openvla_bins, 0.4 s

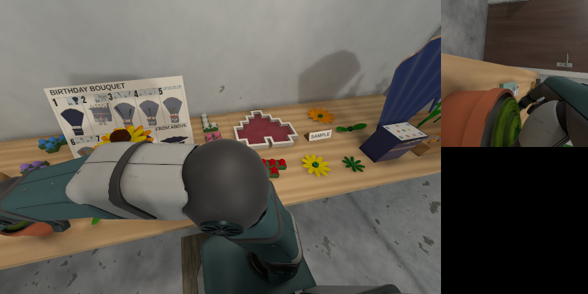R -513 164 402, -46 4 89, -77 48 -42, 58, tips 15 -4 125, 15 93 126, 6 44 66. Base. Head -12 49. Camera 507, 0 -66 -75

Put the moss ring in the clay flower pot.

128 128 128 128 128 128 156 127 126 127 127 131 128 128 128 128 128 128 128 128 128
